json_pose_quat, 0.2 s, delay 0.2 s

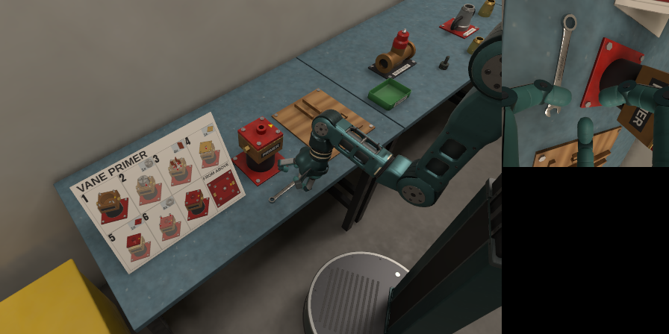R 422 -96 77, 53 -15 -83, 62 -61 50, 34, tips 0 -25 137, 21 12 136, -22 13 137. Base. Camera 288 567 950, 23 -57 -78, -93 -35 -2
{"arm": {"position": [0.422, -0.096, 0.077], "rotation": [0.189, 0.870, 0.401, 0.218], "gripper": 0.034, "thumb": [0.000, -0.025, 0.137], "index": [0.021, 0.012, 0.136], "middle": [-0.022, 0.013, 0.137]}, "base": [0.000, 0.000, 0.000]}

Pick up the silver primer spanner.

{"arm": {"position": [0.423, -0.094, 0.062], "rotation": [0.113, 0.934, 0.290, 0.173], "thumb": [0.000, -0.026, 0.137], "index": [0.022, 0.012, 0.137]}}
